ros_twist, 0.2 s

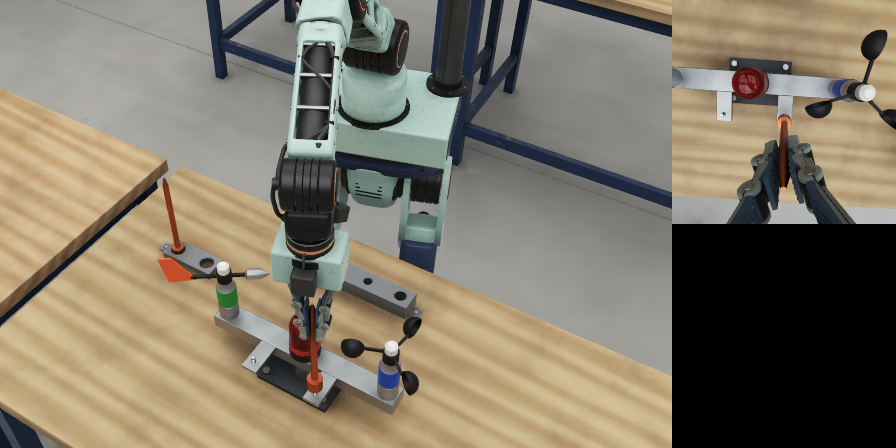R 635 45 248, 0 0 -100, -5 100 0, 10. Base. Camera 1316 259 1173, -68 -18 -71, -25 97 0

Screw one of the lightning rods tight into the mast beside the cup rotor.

twist: {linear: {x: -0.004, y: -0.001, z: -0.020}, angular: {x: 0.00, y: 0.00, z: 0.00}}
gripper: {position: 0.000}
cmd_vel: {linear: {x: 0.000, y: 0.000}, angular: {z: 0.00}}
